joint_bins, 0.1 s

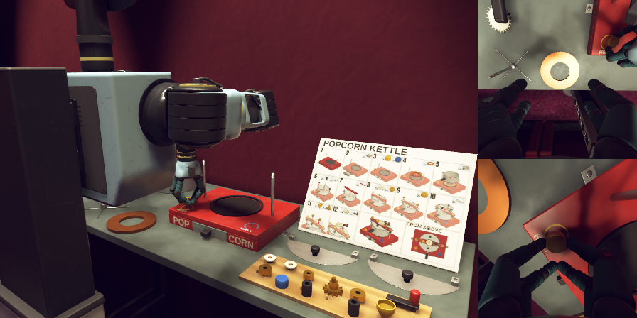R joints 87 -5 -105 80 90 -75 116, 394 106 902, 0 0 -100, 86 -50 0, 24, tips 19 -21 131, 19 19 131, -19 7 127, -19 -7 127. L joints 91 85 -80 139 -82 97 -36, 323 280 1053, 0 0 -100, -1 -100 0, 85, tips 19 51 131, 19 -51 131, -19 -50 131, -19 50 131. Torso joints 739. Base. Camera -364 -626 1301, 79 56 -25, 57 -82 -1

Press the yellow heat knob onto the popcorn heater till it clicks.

128 128 128 128 128 128 128 21 128 128 128 128 128 128 128 128 128 128 128 128 128 128 128 128 128 128 128 194 128 128 128 128 128 128 128 128 128 128 128 128 128 128 128 128
